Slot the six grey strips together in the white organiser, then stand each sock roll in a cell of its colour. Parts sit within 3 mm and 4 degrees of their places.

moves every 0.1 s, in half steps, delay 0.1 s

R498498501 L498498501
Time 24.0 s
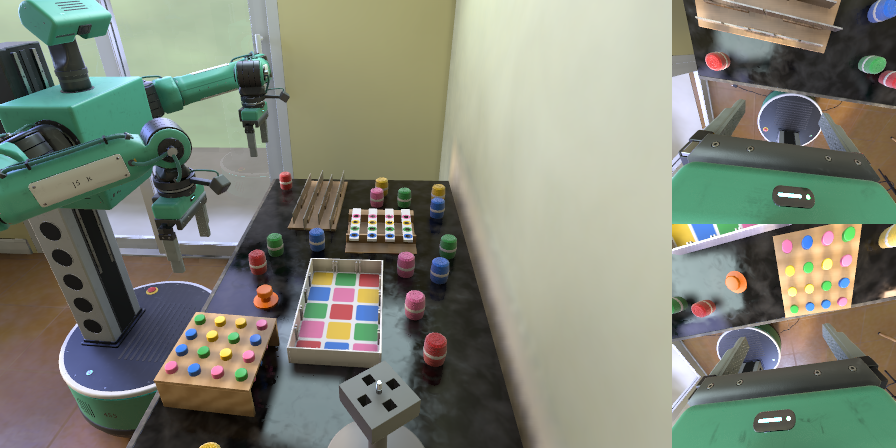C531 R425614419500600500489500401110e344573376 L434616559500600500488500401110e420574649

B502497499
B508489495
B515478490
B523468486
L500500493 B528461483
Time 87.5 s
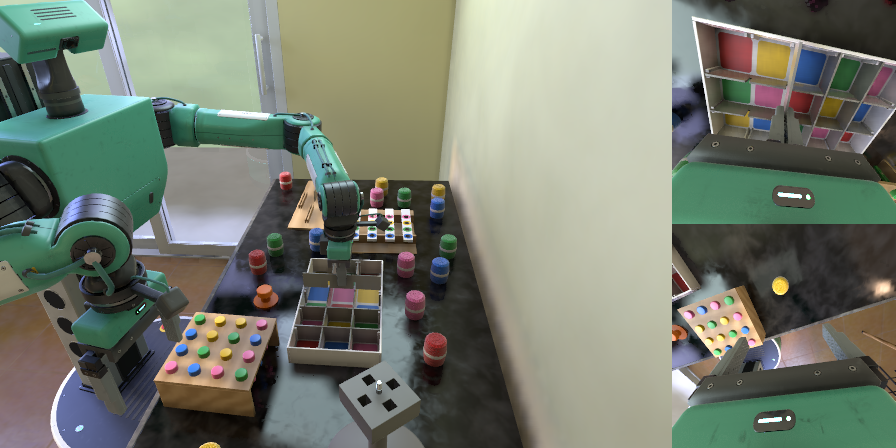C531 R432614348499600500474500403110e345573318 L496656445500600500491500400002e469596533

L500508503
L500510503
L500510503
L498508501
hold
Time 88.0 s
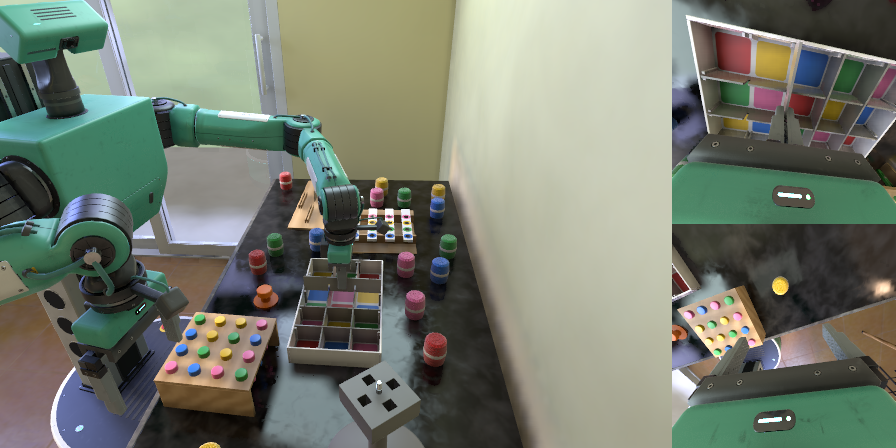C531 R432614348499600500474500403110e345573318 L497659445500600500491500400002e469597533

L498506504
hold
hold
L500506503
L500510503
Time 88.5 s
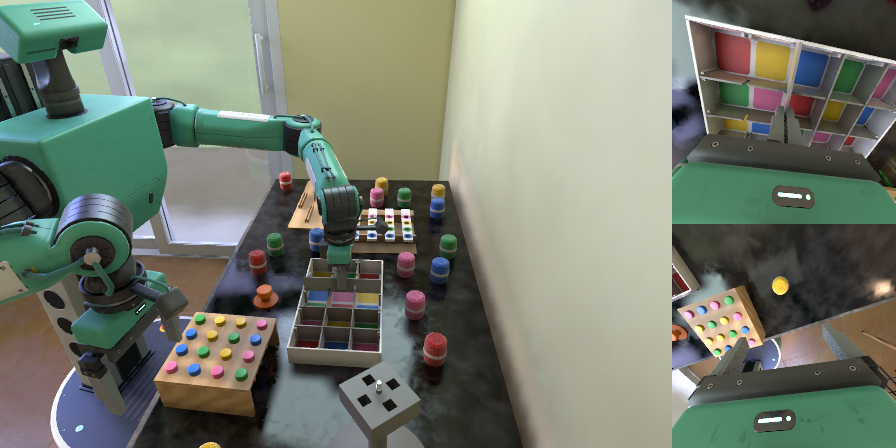C531 R432614348499600500474500403110e345573318 L497659445501600500491500400002e469598534

L497512502
L498510504
hold
hold
hold
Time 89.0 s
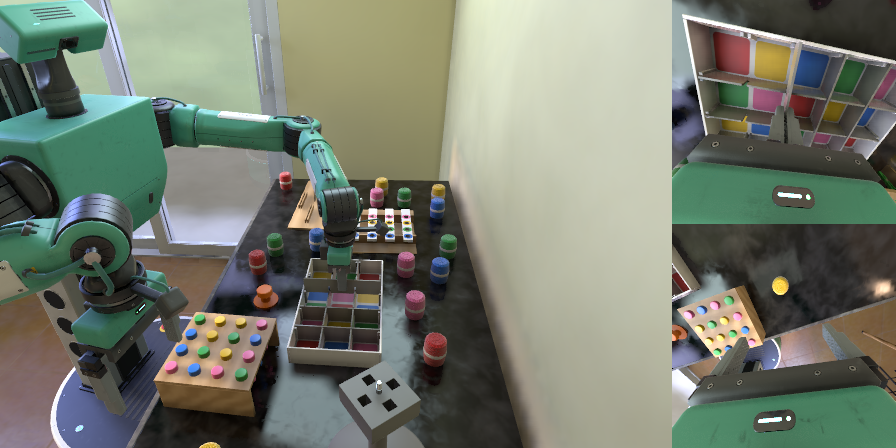C531 R432614348499600500474500403110e345573318 L497660445501600500491500400002e469598534

L497518502e500502490
L498528501501500504500e497512490
L498536501e496524491
L497542502e497522492
L497540502
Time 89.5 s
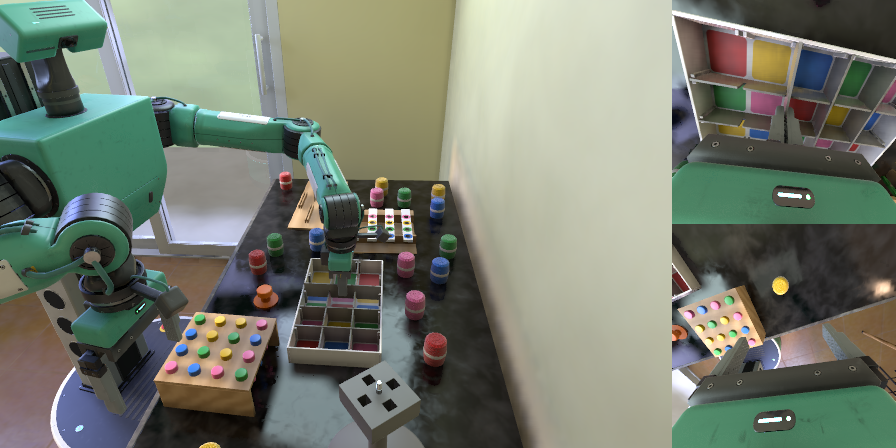C531 R432614348499600500474500403110e345573318 L497664445500600500491500400002e469599533

L498532501
L498522501
L500520503
hold
hold
hold
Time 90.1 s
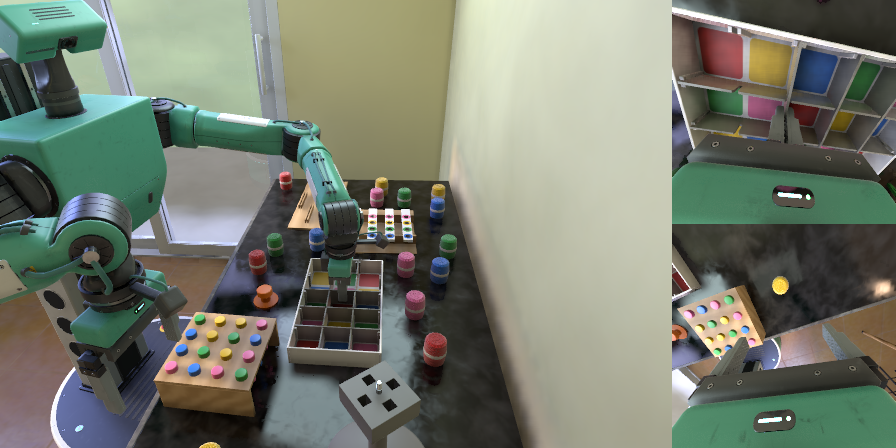C531 R432614348500600500474500403110e345573318 L497668445500600500491500400002e469601532

L500508503
L500500503500500503521
L498498501
hold
hold
L498492504
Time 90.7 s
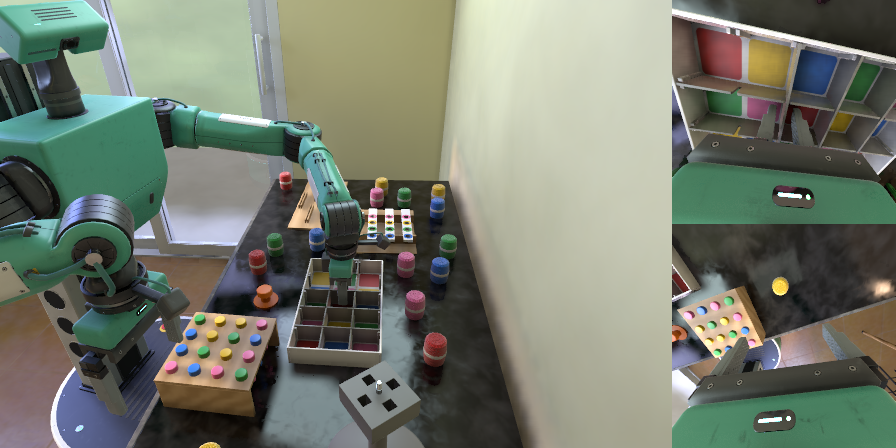C531 R432615348499600500474500403110e345573318 L497668445499600500491500400023e469601532

L498470504
L498446504
L498428514
L495426528500502500500
L492446550501514502500e503468542
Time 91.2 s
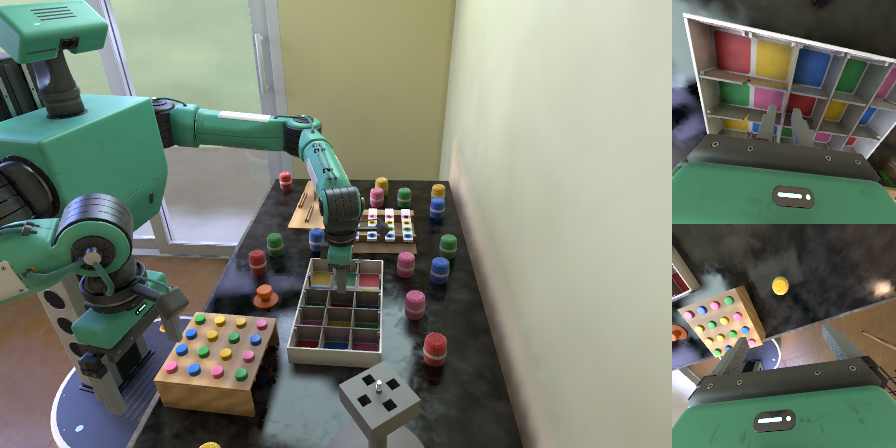C531 R432614348499600500474500403110e345573318 L496660446499600500491500400023e469597535

L490468571500526500500
L487486591500530500500
L485496602500532500500
L486500607501532502500
L485500609501532502500e477496595
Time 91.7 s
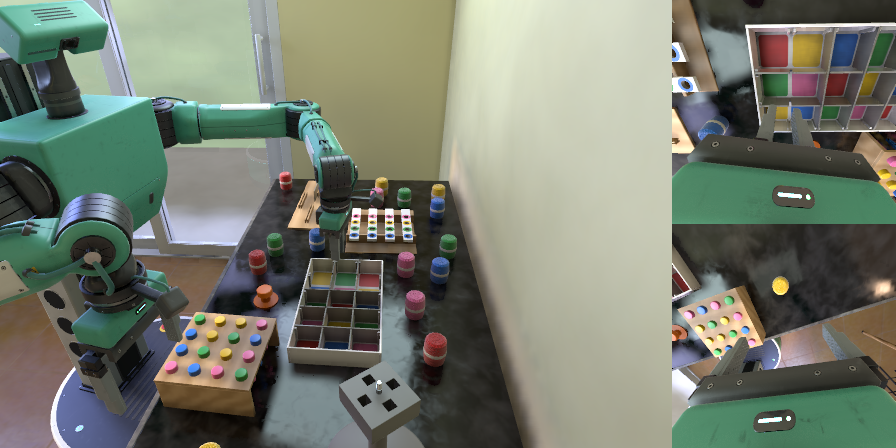C531 R432614348499600500474500403110e345573318 L493649467500600500469500405023e468592555

L484500608500532500500e471492597
L484498608500532500500
L485500609501532502500
L487500608498532501500
L486500607498532501500
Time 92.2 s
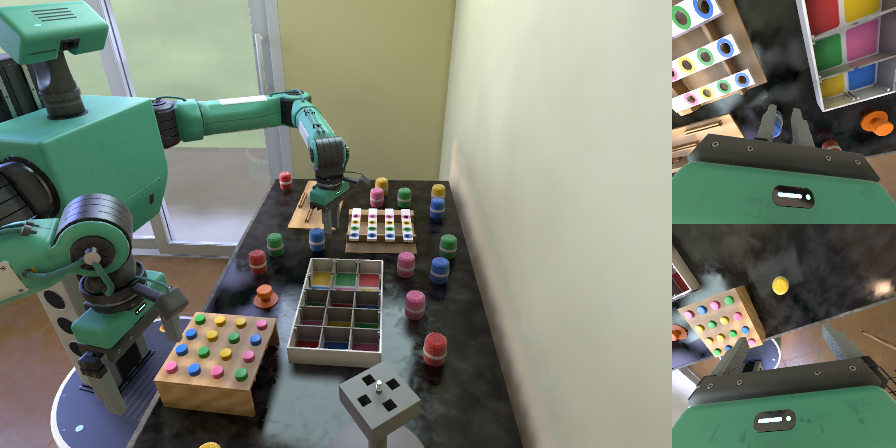C531 R432614348499600500474500403110e345574318 L489649493500600500444500417023e459591583

L484498608500534500500e443494585
L485498605500532500500e440488581
L486500607500532500500
L484500608500532500500
L484498608500532500500
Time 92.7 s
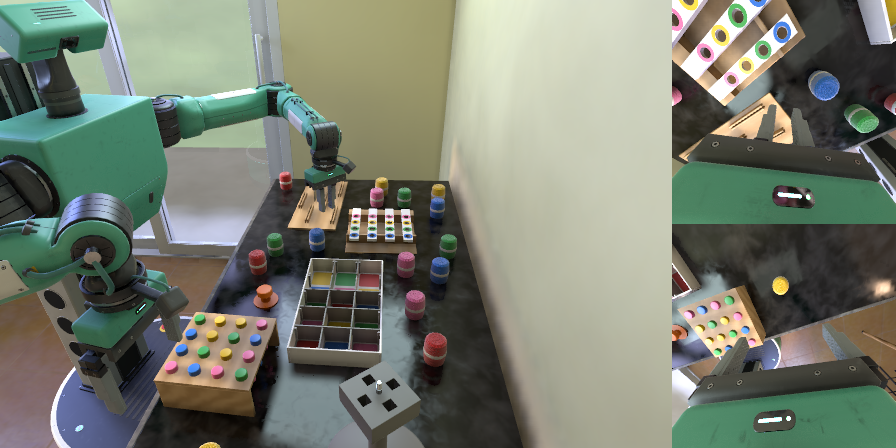C531 R432614348499600500474500403110e345573318 L485649525500600500419500441023e442590607

L486498607502532499500
L486500607502532499500
L486500607500534500500
L486500607500534500500
L485498605500532500500
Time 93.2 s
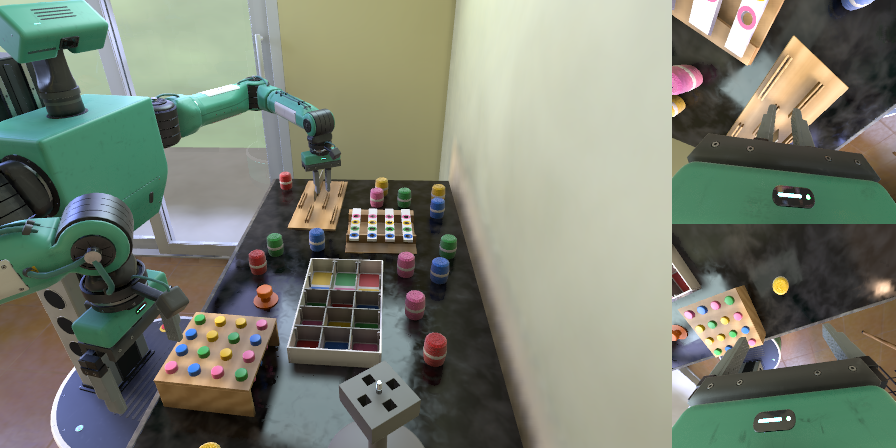C531 R432614349499600500474500403110e345573318 L480649555500600500405500469023e419589624

L484498608500532500500
L486500607500532500500
L487500601500532500500
L487500581502530499500
L490504561502528499500
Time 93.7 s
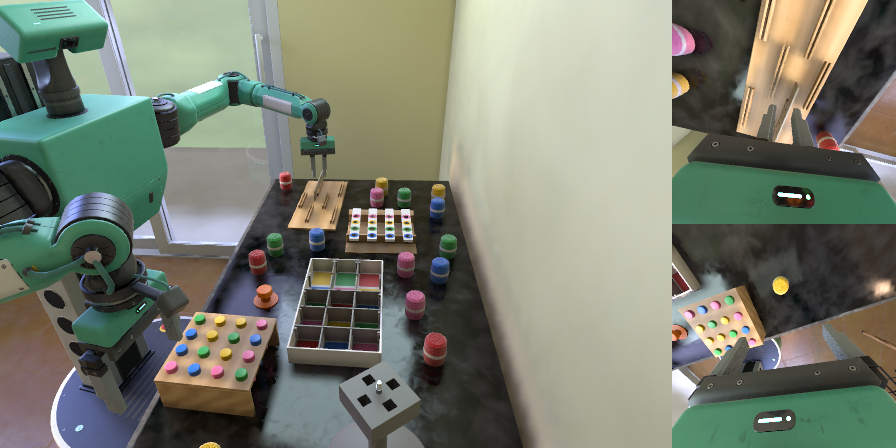C531 R432614349499600500474500403110e345573318 L476649581500600499400500496023e398587633

L493516545500516500500
L495530534
L496536522
L499532508
L498518501
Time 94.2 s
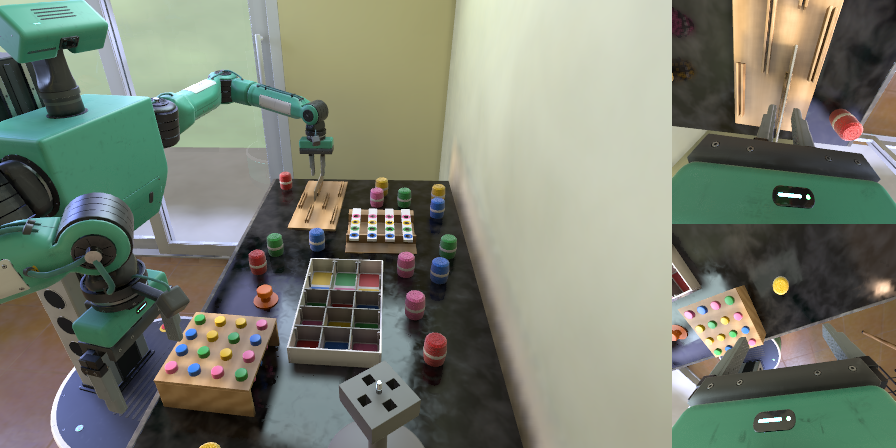C531 R432614349499600500474500403110e345573318 L474654595499600499401500512023e392586635

hold
hold
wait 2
L499500498
L498500497
hold
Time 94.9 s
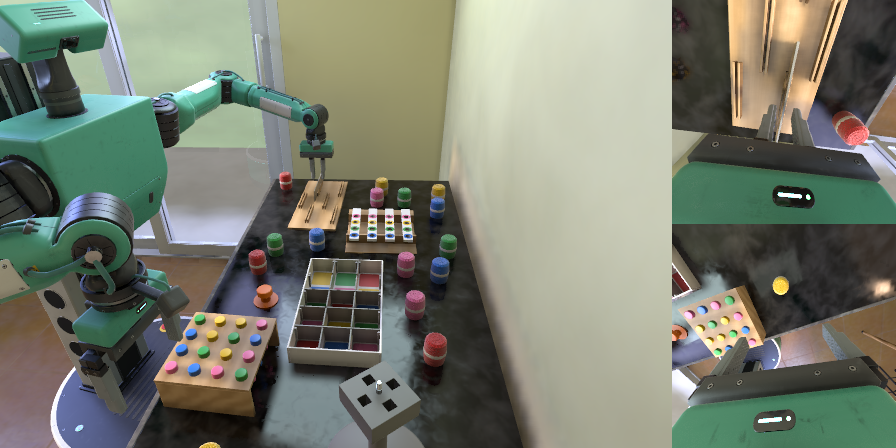C531 R432614349499600500474499403110e345573318 L474658596500600500401500512023e392586635

L499498498
hold
hold
L497514500500502500500
L497530500500504500500
L497536500500504500500
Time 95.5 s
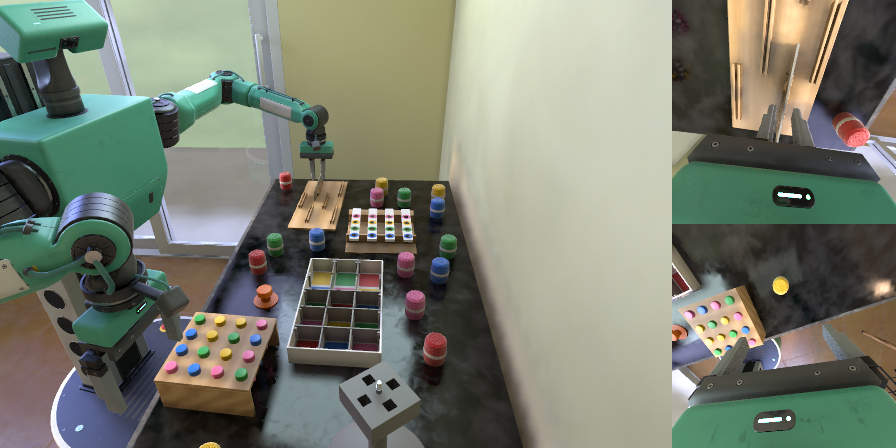C531 R432614349499600500474500403110e345573318 L474659595500600500401500512023e393586635

L497530500500504497477
L496516501
L497504500
hold
L499494498
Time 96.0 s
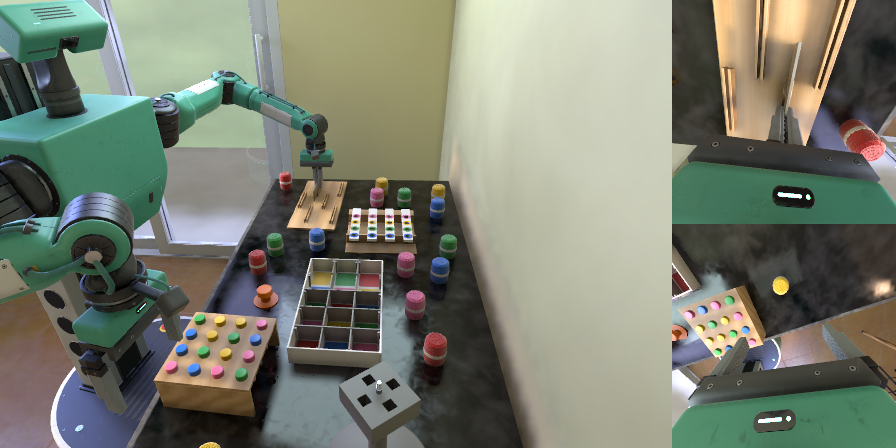C531 R432614349499600500474500403110e345573318 L474666596500600500401500515002e394586635

L499470498
L499442498
L498422494
L499418486
L504432465501490502500
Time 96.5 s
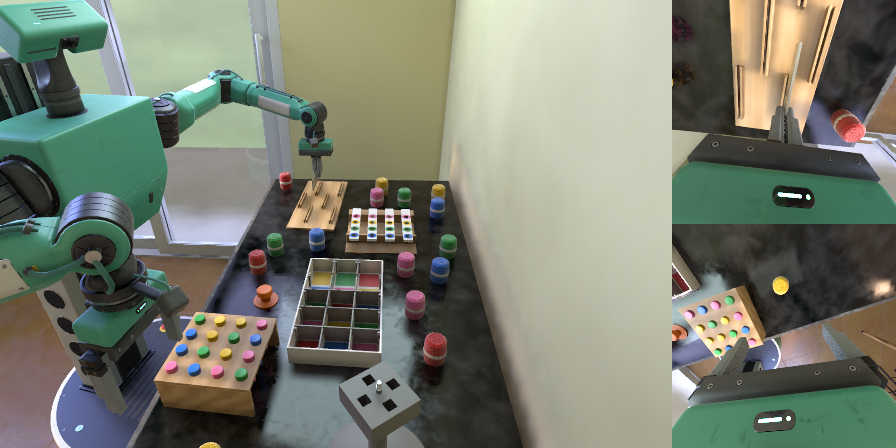C531 R432614349499600500474499403110e345573318 L474653594501600500401501515002e392585635

L508454443500480503500
L513476419498470501500
L515490401500464500500
Re504500502 L516498392500462500500e582506470
L516498389500462500500
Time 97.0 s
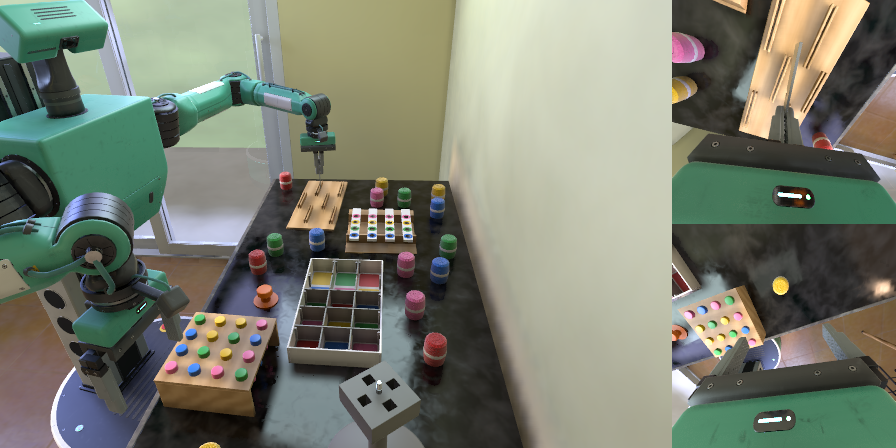C531 R432614349499600500474499403110e345573318 L477645574500600500401500490002e403587632

L515496391500462500500
L515500391500460500500
L516498392500462500500
L515498391500462500500
L515498391500462500500e584498435
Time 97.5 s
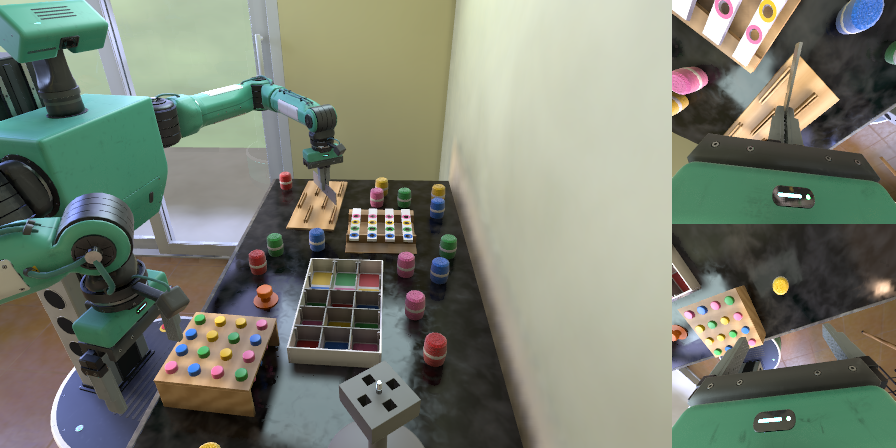C531 R432614349499600500474499403110e345573318 L483645544500600500411500455002e426589620

L515498391499462498500
L518496391499462498500
L516498392500462500500
L515498391500462500500
L515498391499462498500
